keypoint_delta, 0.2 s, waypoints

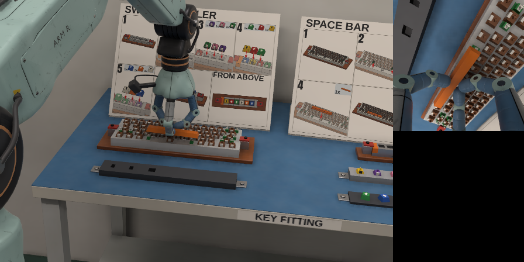R -33 530 1082, 0 100 -1, 16 1 99, 10, tips 0 -22 133, 7 5 132, -7 5 133. Base. Camera 1387, 2 44 90, 100 -4 0

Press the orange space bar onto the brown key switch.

R495504508502500511499500491t500505498i498497498m503497497
